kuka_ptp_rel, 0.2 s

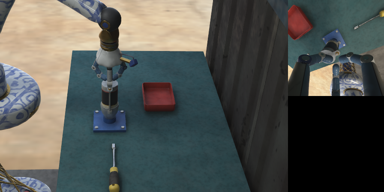R joints -9 21 -2 94 8 67 129, 509 94 209, -5 11 -99, -57 -82 -7, 17, tips 0 -17 132, 14 8 132, -14 8 132. Torso joints 524. Base. Camera 1089 -1169 1113, -28 77 -57, 93 36 4

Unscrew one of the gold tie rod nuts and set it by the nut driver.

PTP_REL {A1 -0.03, A2 1.41, A3 -0.01, A4 1.56, A5 0.25, A6 -2.93, A7 -0.46}
GRIP(17.5)
